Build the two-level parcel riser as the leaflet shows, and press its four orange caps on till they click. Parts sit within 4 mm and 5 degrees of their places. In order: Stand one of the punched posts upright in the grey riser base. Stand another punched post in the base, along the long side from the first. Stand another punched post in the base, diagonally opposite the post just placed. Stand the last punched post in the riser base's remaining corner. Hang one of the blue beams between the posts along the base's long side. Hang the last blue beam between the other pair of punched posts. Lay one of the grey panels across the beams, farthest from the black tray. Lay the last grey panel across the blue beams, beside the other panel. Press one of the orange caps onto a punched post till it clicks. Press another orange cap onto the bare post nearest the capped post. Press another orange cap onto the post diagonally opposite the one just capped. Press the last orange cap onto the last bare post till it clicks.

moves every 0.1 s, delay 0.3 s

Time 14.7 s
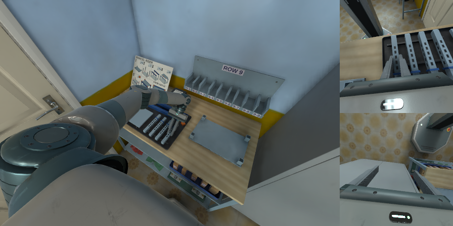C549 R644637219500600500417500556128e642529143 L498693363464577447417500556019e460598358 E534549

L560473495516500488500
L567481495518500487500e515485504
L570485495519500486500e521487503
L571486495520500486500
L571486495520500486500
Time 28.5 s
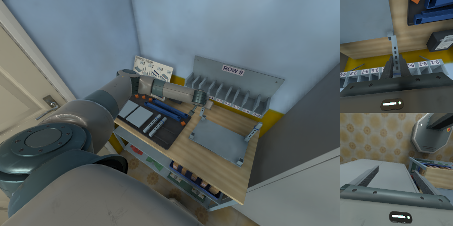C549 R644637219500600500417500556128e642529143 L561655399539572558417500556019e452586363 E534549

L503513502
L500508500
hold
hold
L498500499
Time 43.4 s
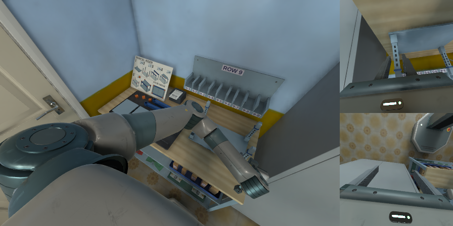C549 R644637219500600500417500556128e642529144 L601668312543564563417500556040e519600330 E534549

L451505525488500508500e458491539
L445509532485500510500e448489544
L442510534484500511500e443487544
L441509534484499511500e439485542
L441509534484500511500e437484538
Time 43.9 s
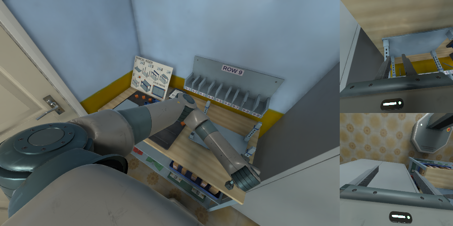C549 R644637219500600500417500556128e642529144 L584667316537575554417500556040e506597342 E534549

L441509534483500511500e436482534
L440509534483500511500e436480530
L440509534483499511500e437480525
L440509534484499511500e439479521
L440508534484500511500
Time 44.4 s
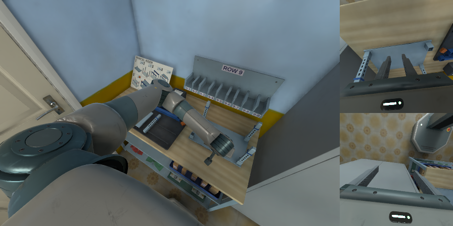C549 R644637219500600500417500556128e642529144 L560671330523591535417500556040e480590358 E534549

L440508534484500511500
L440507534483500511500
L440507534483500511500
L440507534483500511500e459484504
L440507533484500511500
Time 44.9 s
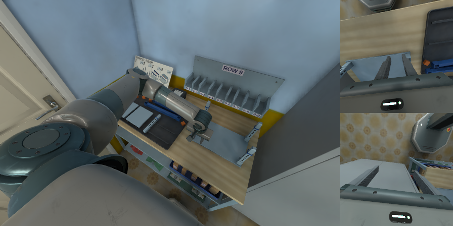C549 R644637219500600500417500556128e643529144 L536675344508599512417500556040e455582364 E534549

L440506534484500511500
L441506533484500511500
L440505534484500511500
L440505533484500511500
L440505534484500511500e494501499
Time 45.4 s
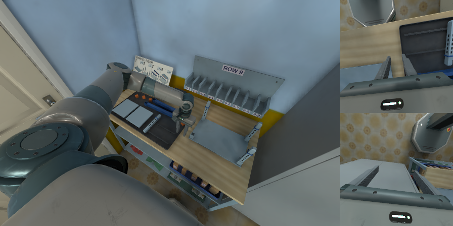C549 R644636219500600500417500556128e643529144 L512678358493599489417500556040e439577365 E534549

L440505533484500512500e501503499
L440505534484500512500e507506499
L442504533484500511500e513511499
L444504532485500510500e519514499
L450503528487501510500
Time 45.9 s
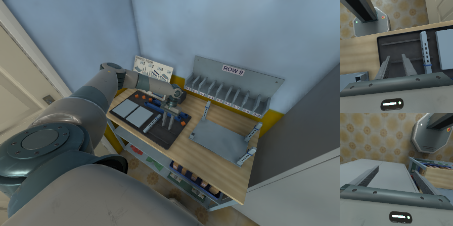C549 R644637219500600500417500556128e643529143 L487681372477591466417500556040e435578364 E534549

L457503524489501508500
L467502518492501507500
L478501512495501505500
L487500507497501503500
hold
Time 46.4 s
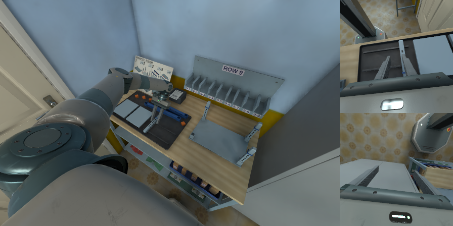C549 R644637219500600500417500556128e643529143 L467683384467579449417501555040e442584363 E534549

L496499501
L498499500
hold
hold
hold
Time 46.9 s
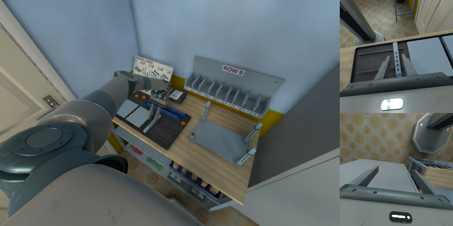C549 R644637219500600500417500556128e643529143 L464683386464577447417500556040e445586363 E534549

hold
L500499499
hold
L500499498
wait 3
L499504500
L499509499
L500517499
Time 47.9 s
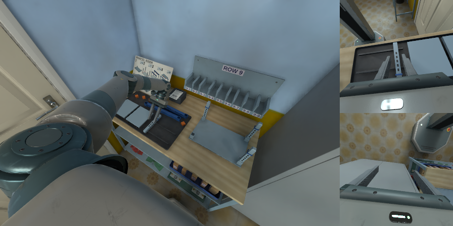C549 R644637219500600500417500556128e643529143 L464683385464577447417500556040e445586363 E534549

L500523499
L499526499
L499524499500500501500
L499518499
L499512499
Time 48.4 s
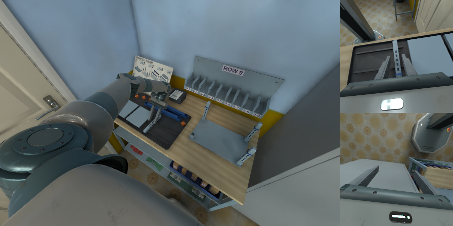C549 R644637219500600500417500556128e643529143 L465689386464577447417500556040e450591361 E534549

L499506499
hold
hold
L499500499500500499460
hold
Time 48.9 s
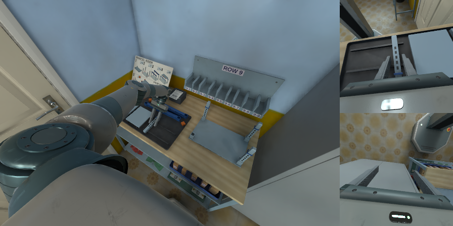C549 R644637219500600500417500556128e643529143 L464695385464576446417500556040e455596359 E534549

hold
hold
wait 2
L499493499
L500485499501500500500
L504471498503500498500e472471513
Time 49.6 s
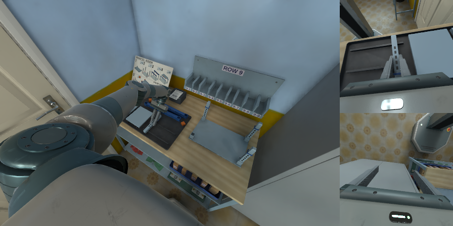C549 R644637219500600500417500556128e643529143 L464695385464576446417500556019e455596359 E534549

L508460496505500497500e462460514
L517457493509499493500
L527461489513499490500
L534470486517499488500
L538477485518500487500
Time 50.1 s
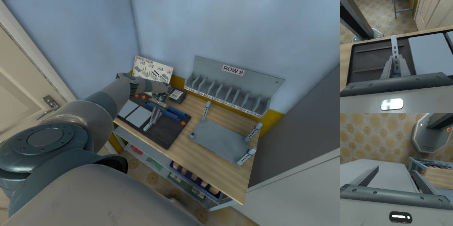C549 R644637219500600500417500556128e643529143 L467685385466581451417499556019e443584363 E534549

L539483485519500486500
L539485486519500486500e475483498
L540485486519499485500e479485498
L539485486519499486500
L539485486518500486500
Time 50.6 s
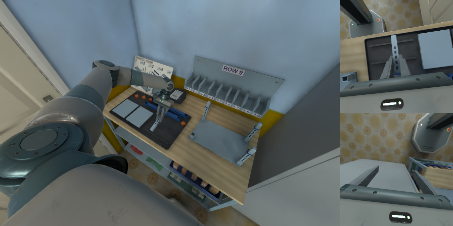C549 R644637219500600500417500556128e643529143 L482676380481595475417499556019e426573363 E534549

L539485486519500486500
L539485487519500486500
L539484486519500486500
L539484486519500486500
L539483486519500486500
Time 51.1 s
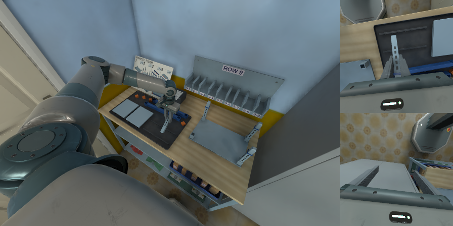C549 R644637219500600500417500556128e643529144 L499670375500600503417499555019e420570363 E534549

L539483486519500486500e510510501
L539482486519501486500e514514501
L539482486519501486500e518517501
L538482486520500486500e520521501
L538481487520500486500
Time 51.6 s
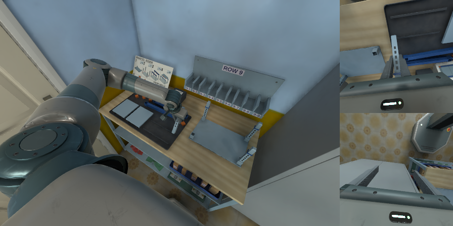C549 R644637219500600500417500556128e643529144 L515663369519593530417500555019e423573363 E534549

L537481486520500486500
L535484487518500487500
L532488487516500488500
L525499490513500490500e525527494
L518510492510500493500e520525493
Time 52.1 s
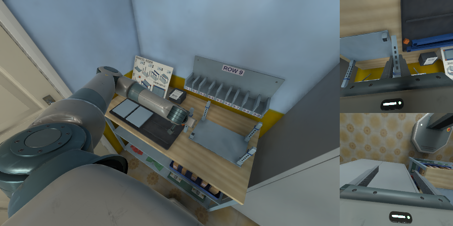C549 R644637219500600500417500556128e643529144 L531656364536577554417500556019e432583362 E534549

L510515495507500496500e513520494
L504514497e507514495
L500509499e502507498
L499505500
hold
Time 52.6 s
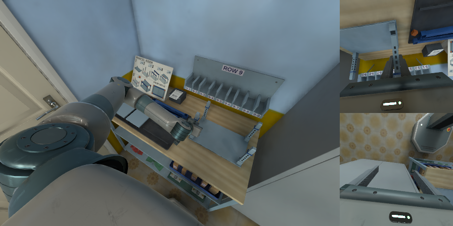C549 R644637219500600500417500556128e643529144 L539660361542565564417500555019e440593360 E534549

hold
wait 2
L499499499500500499500
L498501499
L498505500500501499500
L498511500
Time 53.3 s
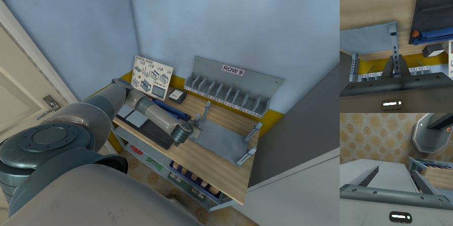C549 R644637219500600500417500556128e643529144 L539661361542564564417500555019e440594360 E534549

L498517500
L499521499
L499523499e503510496
L499524499
L499520500
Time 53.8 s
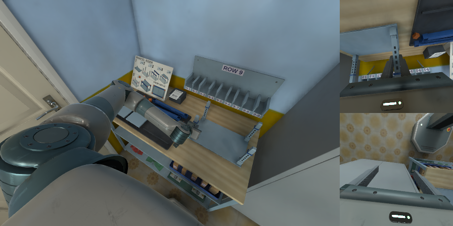C549 R644637219500600500417500556128e643529144 L539666361543564563417501556019e439597358 E534549

L499514500
hold
hold
hold
hold
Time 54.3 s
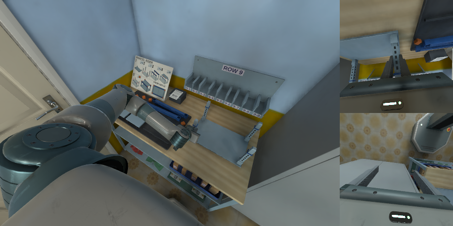C549 R644637219500600500417500556128e643529144 L539673361543564563417500556019e440600357 E534549

L499502500499500500521
hold
hold
L498499499
L497497497
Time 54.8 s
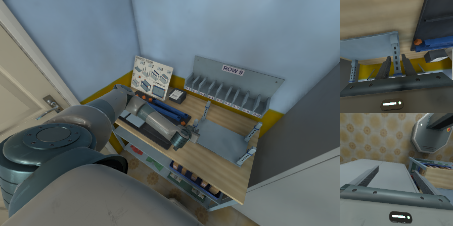C549 R644637219500600500417500556128e643529144 L539674361543565563417501556040e440600357 E534549

L495494494
L491488489
L486481482e494496501
L483477479500501500500e492493502
L482478483500503501500
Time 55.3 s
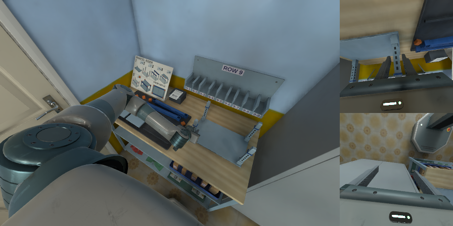C549 R644637219500600500417500556128e643529144 L538673360543565563417501556040e439600357 E534549

L483483493500506504500
L485491508499510507500
L485497521498514509500
L484502529498517511500
L483503533497519512500e472454509
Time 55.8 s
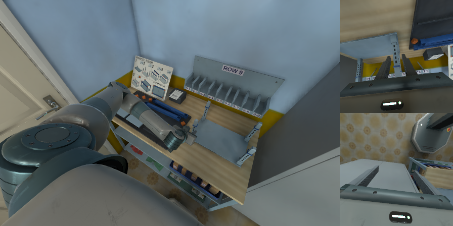C549 R644637219500600500417500556128e643529144 L532665355544566560421498561040e434595358 E534549

L483503534497519512500e476454508
L483503535497520512500e481455507
L483504535497520513500e487458506
L483504535497520513500e493460506
L483503535497519513500e500459507
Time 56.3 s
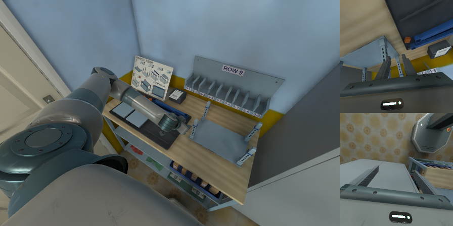C549 R644637219500600500417500556128e643529144 L526667368546576546440488579040e423577362 E534549

L482503535498519512500e503464506
L482502536498519512500e505470505
L482502536498520513500e506476504
L482502536498520513500e509481504
L483502535498520513500e512488504
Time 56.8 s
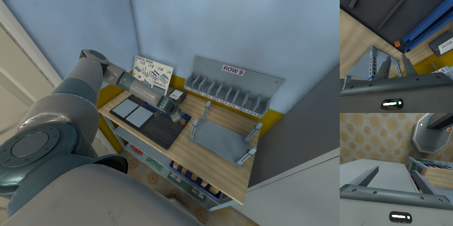C549 R644636219500600500417500556128e643529144 L518669383542586530468483593040e420562364 E534549

L482503535498520513500e511497503
L482503535497520513500e513503503
L481503534497520513500
L481503534497520512500
L481502534498520512500
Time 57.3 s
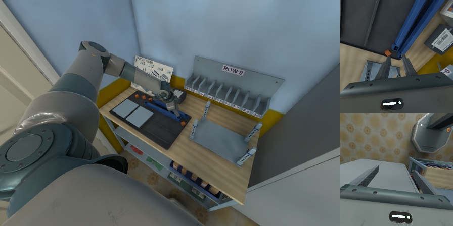C549 R644637219500600500417500556128e643529144 L511671398532593517498483599040e424558365 E534549

L481502535498520512500
L481502535498521513500
L481502535498520513500
L482502534498519512500
L483502531498517511500
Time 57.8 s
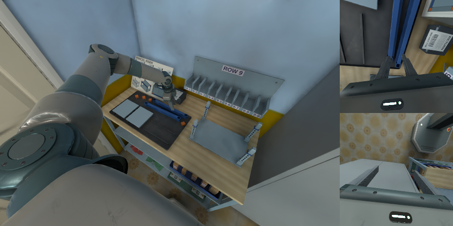C549 R644637219500600500417500556128e643530143 L503673413518598505529490595040e432561367 E534549

L485501526499515510500
L488500520499512508500
L491500514500508505500
L494499508500505503500
L496499504
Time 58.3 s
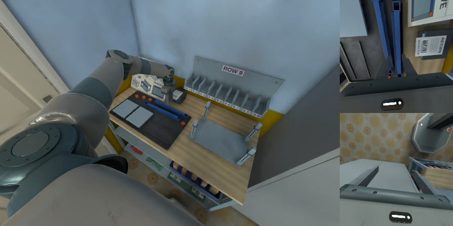C549 R644637219500600500417500556128e643529143 L497674425503600499552499586040e446567367 E534549

L498499502
L498500501500501501500
hold
hold
L499499499
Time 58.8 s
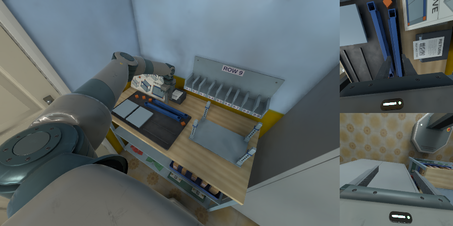C549 R644637219500600500417500556128e643529143 L495674428500600499556501583040e449568367 E534549

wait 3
L500506500501500500500
L501514500e510510498
L502527500501500499500e516519497
L502536500501500499500
L502540500
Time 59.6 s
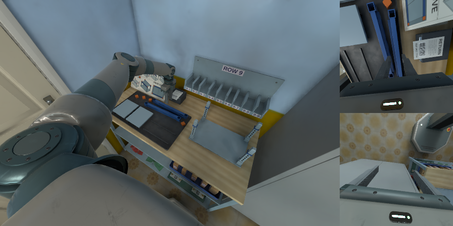C549 R644637219500600500417500556128e643529143 L496675428500600499556501583040e450569367 E534549

L500539499
L500530499
L499521499
L499511499
hold
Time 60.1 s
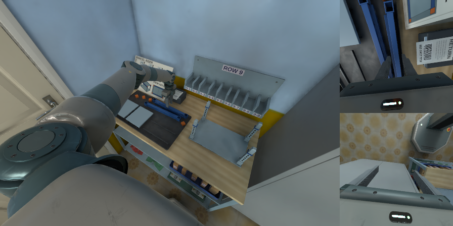C549 R644637219500600500417500556128e643529143 L496689428500600500556500583040e457580365 E534549

hold
L499499499501500500460
L499499499
hold
hold
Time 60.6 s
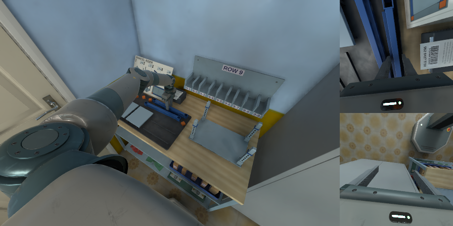C549 R644637219500600500417500556128e643529143 L496693428500600500556500583040e459583364 E534549

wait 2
L499492499
L499484499
L500467499
L503453497e485465510
L509442493e485455510
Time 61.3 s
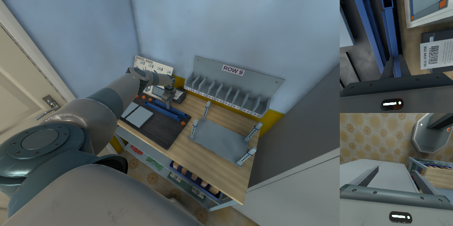C549 R644637219500600500417500556128e643529143 L496693428500600501556499583019e457581364 E534549

L516438489e490456509
L526440484e497458506
L535445480e506463504
L543453476e516471503
L549459473e522475501
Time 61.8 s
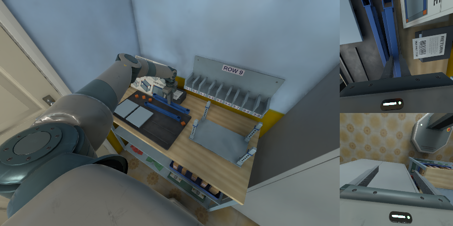C549 R644637219500600500417500556128e643529143 L500673426500600501556499583019e450564368 E534549

L552464471e527479500
L553466470e532480499
L553468470e535483498
L554468470e536484496
L554469470e539486495
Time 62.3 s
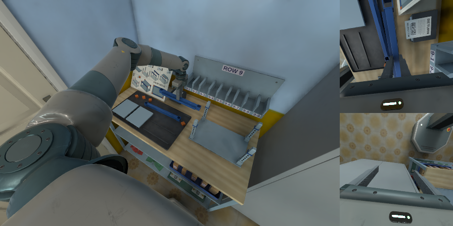C549 R644637219500600500417500556128e643529143 L519655417500600501556499583019e458552368 E534549

L554470470e541486493
L555471470e543487491
L555472470e544489489
L556475469e548492487
L556478469e551495485
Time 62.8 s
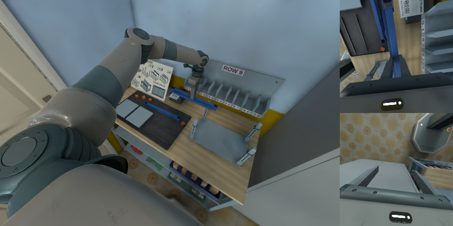C549 R644637219500600500417500556128e642528143 L542643405500600501556499583019e472545366 E534549

L557483469e553499482
L558488468e555503479
L559493468e556508475
L558497468e559512472
L557500469500500499500e559517469
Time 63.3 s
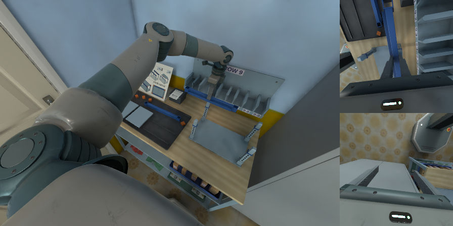C549 R644637219500600500417500556128e642529143 L566634393500600501556499583019e492542360 E534549

L553502470e555519467
L543507475e549521469
L531512481
L518513489
L508511494
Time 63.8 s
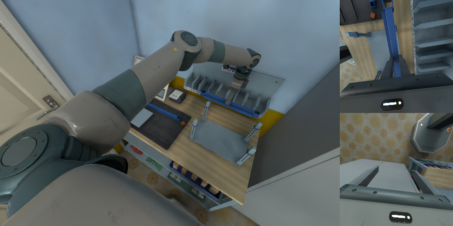C549 R644637219500600500417500556128e642529144 L590634380500600500556500583019e513548349 E534549

L501506498
L498503499
L498500499
hold
hold
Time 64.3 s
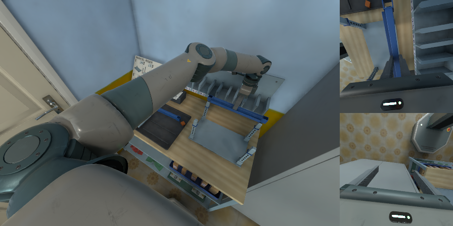C549 R644636219500600500417500556128e642528144 L597639377500600501556499583019e519552345 E534549

hold
hold
hold
hold
L497498499
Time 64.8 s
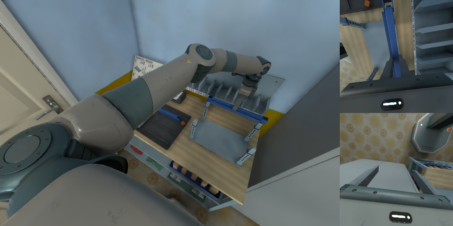C549 R644636219500600500417500556128e642528144 L597639377500600501556499583019e519552344 E534549

L496497499
hold
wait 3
L498502499499499501500
L497507498
L497512498
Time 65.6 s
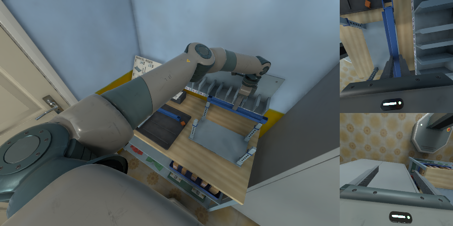C549 R644636219500600500417500556128e642528144 L597639377500600501556499583019e518552345 E534549

L498514498
L498517499
L498520499
L498521499
L498521499
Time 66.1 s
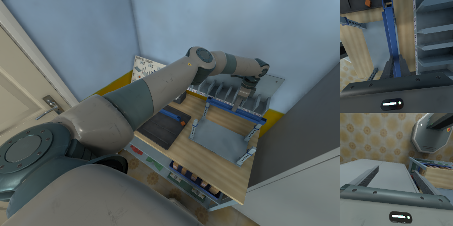C549 R644636219500600500417500556128e642528144 L596644376499600500555501583019e520556344 E534549

L498517499
L498511499
L497506499
hold
hold
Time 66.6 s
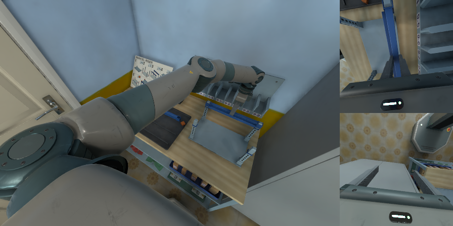C549 R644636219500600500417500556128e642528144 L596652376499600500555501583019e522562342 E534549

hold
hold
L498500499500500500520
hold
hold
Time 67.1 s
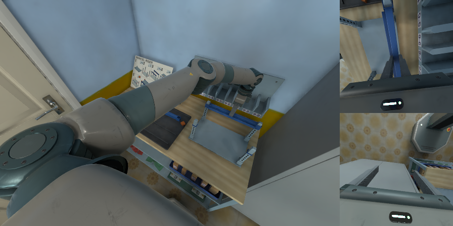C549 R644636219500600500417500556128e642528144 L597653377500600500555500583019e522563342 E534549

hold
L497495498
L497489499
L497476499e501483502
L497462500
L491456502
